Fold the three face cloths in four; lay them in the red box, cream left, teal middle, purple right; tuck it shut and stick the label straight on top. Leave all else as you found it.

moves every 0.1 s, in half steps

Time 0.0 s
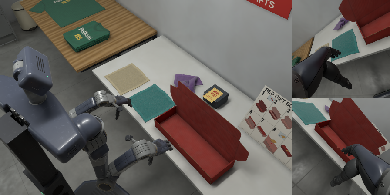C547 R495782420500600500563500578096t515488623i521606624m504606625r487607622l472604602e434790393 L446798502499600500437500422096t515512623i521394624m504394625r487393622l472396602e364789473

R497498499 L497498499
hold
Li501500500r500511501l500502501
L498500501i502500500m501500500r500542494l502524507
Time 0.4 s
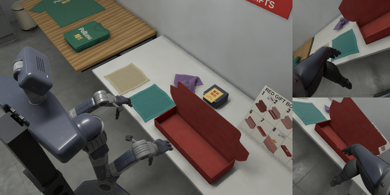C547 R495782420500600500563500578096t515488623i521606624m504606625r487607622l472604602e435790393 L446798502499600500437500422096t515512623i522394624m504394625r487399622l472397603e364789473

Lm502500500r502564467l506554496
Li502500500r503553448l507562468
Lr502525453l504539454
Lr501504475l502513462
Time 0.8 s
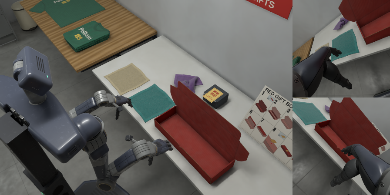C547 R495782420500600500563500578096t515488623i521606624m504606625r487607622l472604602e435790393 L446798502499600500437500422096t515512623i524395624m506394625r490460571l478462570e364789473

Ll500499484
Lr500499497l501500495
Lr500500498
Ri501500500r500489501l500498501 Lr500500499l500500498
Ri502500500m501500500r500458494l502476507
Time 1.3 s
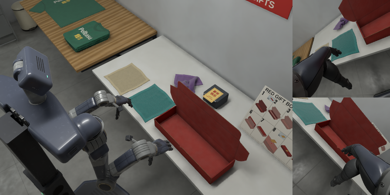C547 R495782420500600500563500578096t515488623i522605624m504606625r487600622l472603603e435790393 L446798502499600500437500422096t515512623i524395624m506394625r490460566l479461560e364789473

Rm502500500r502436467l506446496 Ll500500499
Rm502500500r503448447l507438468
Ri501500500r502476454l504461454
Rr501496475l502487462
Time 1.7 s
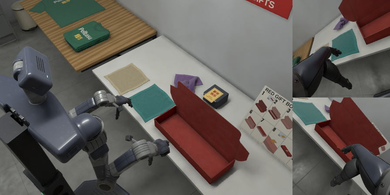C547 R495782420500600500563500578096t515488623i523605624m506606625r490540571l478538570e435790393 L446798502499600500437500422096t515512623i524395624m506394625r490460566l478461560e364789473

Rr500500493l500501484
Rl501500495
Rr500500498
Rl500500498 L500494500499500498500
L503486503501500496500
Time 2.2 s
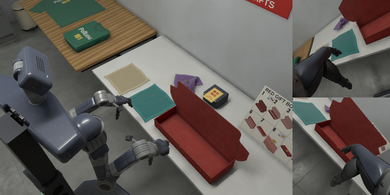C547 R495782420500600500563500578096t515488623i524605624m506606625r490540567l479539561e435790393 L446797502500600500437500422096t515512623i524395624m506394625r490460566l478461560e364789473

Rl500500499 L506480506500500494500e506498513
L509474510501498489500e507496521
L511466513500498487500e507496523
L512460517502500487500e511494526
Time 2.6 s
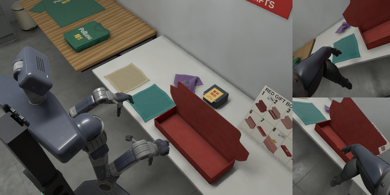C547 R495782420500600500563500578096t515488623i524605624m506606625r490540566l478539560e435790393 L449792504507600500438504422096t515512623i524395624m506394625r490460566l478461560e366788477

L511456520502500487500e511494532
L509452522503500484500e508492537
L506452523506500485500e504490543
L502452525506500485500e499488549
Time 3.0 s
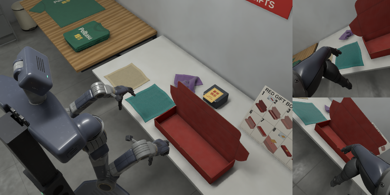C547 R495782420500600500563500578096t515488623i524605624m506606625r490540566l478539560e435790393 L452781509518598503439514422096t515512623i524395624m506394625r490460566l478461560e367786485

L497456528506500487500e493486551
L490462528507500489500e488486552
L484468528508502493500e480484555
L480476528507502496500e474482557
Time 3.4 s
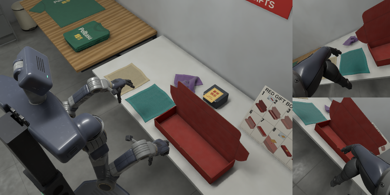C547 R495782420500600500563500578096t515488623i524605624m506606625r490540566l478539560e435790393 L451773516525596509440523423096t515512623i524395624m506394625r490460566l478461560e365783497

L473484526506500498500e467480555
L468494525507500502500e462480550
L463502523506500504500e456480546
L461510521504500505500e452480541
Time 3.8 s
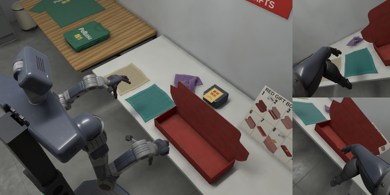C547 R495782420500600500563500578096t515488623i524605624m506606625r490540566l478539560e434790393 L445771522525596513440526425096t515512623i524395624m506394625r490460566l478461560e356779508

L458516518502500508500e451480535
L457520516501498510500e453480530
L458522514499498511500e456480525
L459522509499498511500e458482520
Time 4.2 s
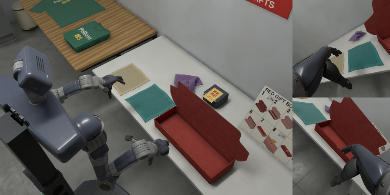C547 R495782420500600500563500578096t515488623i524605624m506606625r490540566l478539560e434790393 L435776526518597515439523424096t515512623i524395624m506394625r490460566l478461560e345775515

L462520506499498509500e465486514
L468518504498498507500e470488510
L475514502498500507500e477490507
L484508501499500504500e487492504
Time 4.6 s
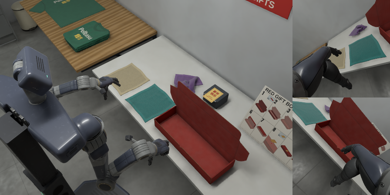C547 R495782420500600500563500578096t515488623i524605624m506606625r490540566l478539560e435790393 L428780527512598514438518423096t515512623i524395624m506394625r490460566l478461560e338772517

L492504501
hold
hold
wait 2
L497498499
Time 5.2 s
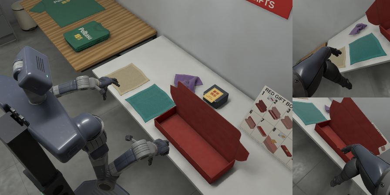C547 R495782420500600500563500578096t515488623i524605624m506606625r490540566l478539560e434790393 L427781527511598514438518423096t515512623i524395624m506394625r490460566l478461560e337772517

L495498497
hold
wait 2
Rt500506501i500490501m500493500 Lt500494501i500510501m500507500
Rt500512501i500485501m500488500 Lt500488501i500515501m500512500
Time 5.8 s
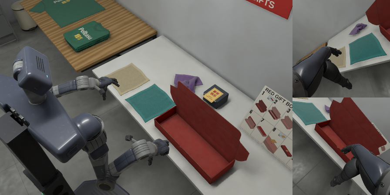C547 R495782420500600500563500578096t515489623i524603625m506605625r490540566l478539560e434790393 L427781527511598514438518423096t515511623i524397625m506395625r490460566l478461560e337772517

Ri500486500m500488500 Li500514500m500512500
Rt500513500i500489500m500488500 Lt500487500i500511500m500512500
Rt500513500i500488500m500488500 Lt500487500i500512500m500512500
Rt500514500i500487500m500488500 Lt500486500i500513500m500512500
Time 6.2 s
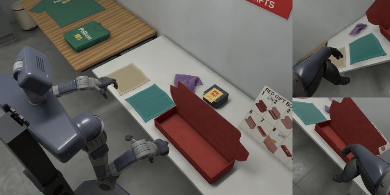C547 R495782420500600500563500578067t515505624i524585625m506589625r490540566l478539560e434790393 L427781527511598514438518423067t515495624i524415625m506411625r490460566l478461560e337772517

Rt500513500i500488500m500488500 Lt500487500i500512500m500512500
Rt500511500i500495500m500488500 Lt500489500i500505500m500511500
Rt500503500i500496500m500495500 Lt500497500i500504500m500505500
Rt500502500m500496500 Lt500498500m500504500
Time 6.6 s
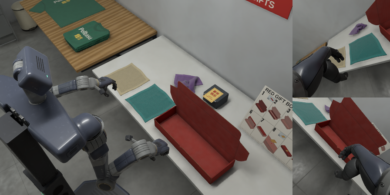C547 R495782420500600500563500578041t515518624i524575625m506575625r490540566l478539560e434790393 L427781527511598514438518423042t515482624i524425625m506424625r490460566l478461560e337772517

Rt500499500i500499500 Lt500501500i500501500m500501500
Rt500507499i500496499m500495499r500501499l501500499 Lt500493499i499504499m500504499r500499499l501500499
Rt499500500i500499500m500499500r500501500l501500500 Lt499500500i500501500m501500500l501500500
Rt500507499i500497499m500497499r500500499l500500499 Lt500493499i500504499m500504499l500500499
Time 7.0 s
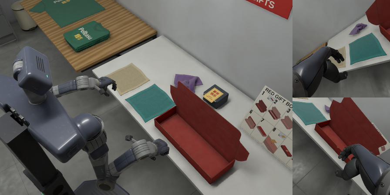C547 R495782420500600500563500578034t515522624i524571625m506572625r490540565l479539559e434790393 L427781527511598514438518423035t515478624i524429625m506428625r490459565l479461559e337772517

Rt500499500i500502500m500501500r500500501l500500501 Lt500501500i500498500m500500501r500500501l500500501
hold
Rt500498501i500502501 Lt500502501i500497501
Lm500499500
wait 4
R497498499
hold
hold
R497500499
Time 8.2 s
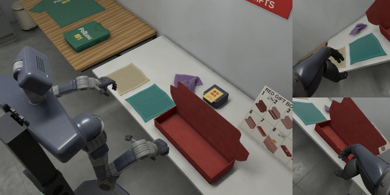C547 R495782420500600500563500578037t515520625i524573626m506573625r490540566l479539560e435790393 L427781527511598514438518423038t515480625i524426626m506426626r490460567l479461560e337772517

R498500501
R501500510
R504498524499500503500
R504498539497502505500
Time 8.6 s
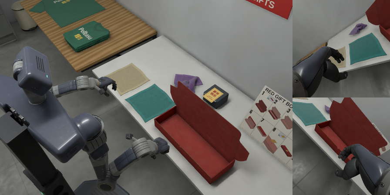C547 R496782423499600499563501578037t515520625i524573626m506573625r490540566l479539560e436789392 L427781527511598514438518423038t515480625i524426626m506426626r490460567l479461560e337772517

R505500553496504506500
R502500571495504504500e543490477
R498498585496504501500e554486478
R491498595497504499500e563484486
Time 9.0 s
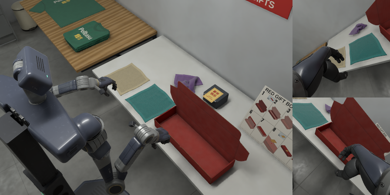C547 R496782438496600496565506576037t515520625i524573626m506573625r490540566l479539560e446787387 L427781527511598514438518423038t515480625i524426626m506426626r490460567l479461560e337772517

R481498603499504496500e568480497
R472498608502502493500e571478506
R461498612505502490500e571474517
R451498609509500489500e569472526
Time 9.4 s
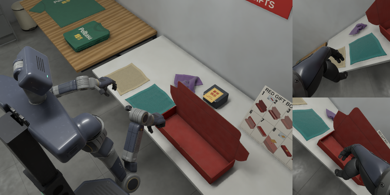C547 R491782462500600495566503575037t515520625i524573626m506573625r490540566l479539560e462782388 L427781527511598514438518423038t515480625i524426626m506426626r490460567l479461560e337772517

R443496601513498489500e563472532
R440496591516498491500e557472538
R440496579516496491500e547474539
R443498563515494493500e538476538
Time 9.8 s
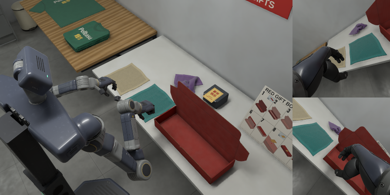C547 R479781484509599505564490576037t515520625i524573626m506573625r490540566l479539560e475775397 L427781527511598514438518423038t515480625i524426626m506426626r490460567l479461560e337772517

R450496548513496496500e530480532
R463496533511496496500e518486523
R478498518e508492512
R491500505e503498503
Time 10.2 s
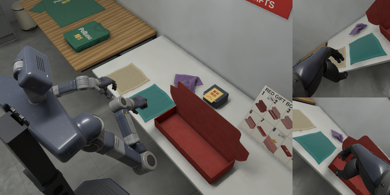C547 R471781492511599513562483577037t515520625i524573626m506573625r490540566l479539560e480772403 L427781527511598514438518423038t515480625i524426626m506426626r490460567l479461560e337772517

hold
hold
hold
R499502498 L499502498
R499512498e502514499 L499512498e504512505
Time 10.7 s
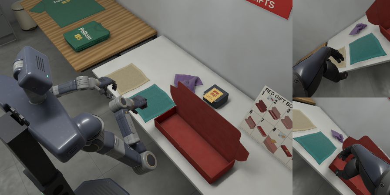C547 R471781492511599513562483577037t515520625i524573626m506573625r490540566l479539560e480772403 L427781527511598514438518423038t515480625i524426626m506426626r490460567l479461560e337772516

R499528498e502532499 L499528498e504530505
R499542498e499542498 L497542499e502542499
R497550499e496546493 L497552499e496546495
R497548499e496544495 L497548499e499544496
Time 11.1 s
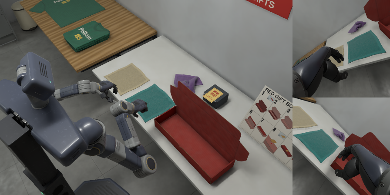C547 R471790492511599513562483577037t515520625i524573626m506573625r490540566l479539560e479781402 L427790527511598514438518423038t515480625i524426626m506426626r490460567l479461560e336780516

R499540498502500499500e499540498 L497540499e502540499
R499538498e501540497 L499540498500500500500e503540501
R499538498e501540502 L499538498e503540503
R499536498e503538503 L499534498e506538504
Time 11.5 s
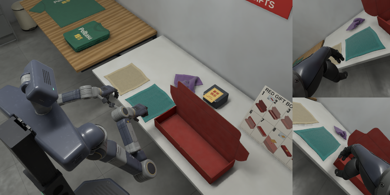C547 R471800492511598514562482577037t515520625i524573626m506573625r490540566l479539560e479790401 L427800527511598513438517423038t515480625i524426626m506426626r490460567l479461560e336790516

R497526499e508534510 L498526501e507534508
R497512499 L497512499
hold
hold
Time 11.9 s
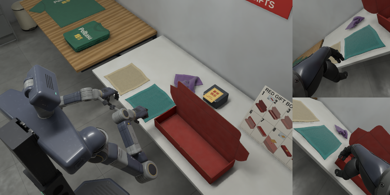C547 R471803492511598514561482577037t515520625i524573626m506573625r490540566l479539560e480794403 L427803527511598514438518423038t515480625i524426626m506426626r490460567l479461560e337794517

hold
R499500498
L500500500
B501504499
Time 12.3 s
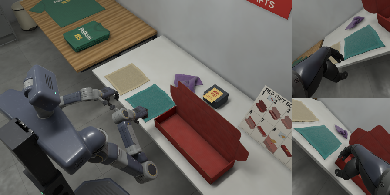C547 R471803492511598514562482577037t515520625i524573626m506573625r490540566l479539560e480794402 L427803527511598513438517423038t515480625i524426626m506426626r490460567l479461560e337794517

B504511496
B508519493
B511528490
B513536488
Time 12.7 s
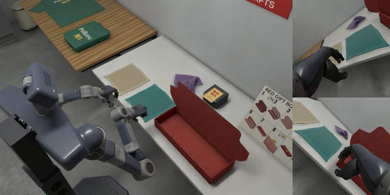C547 R468803497511598514563482576037t515520625i524573626m506573625r490540566l479539560e475794408 L425803533511598514437518425038t515480625i524426626m506426626r490460567l479461560e334794525

B516542486
B519547484
B521552481
B522557479
